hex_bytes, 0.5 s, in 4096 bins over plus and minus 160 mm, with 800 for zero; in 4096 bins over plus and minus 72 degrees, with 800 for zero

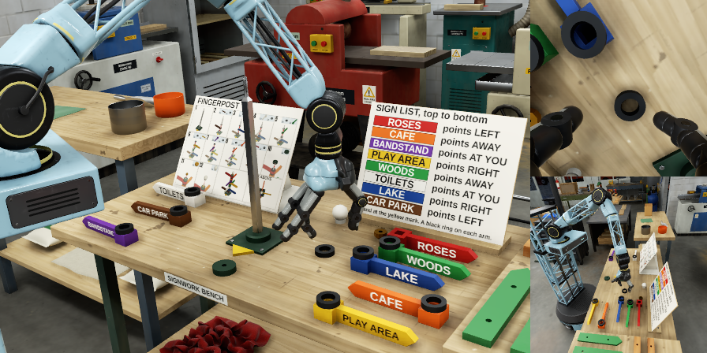R 112 636 1319, 1 100 -1, -97 1 -24, 79, tips 0 -52 176, 30 122 160, 0 50 178, -30 124 157. Base. Camera 711, -3 36 93, 100 7 0

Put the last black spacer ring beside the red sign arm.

79E8839548088057477CD800800800800800800800800800800800800800800800
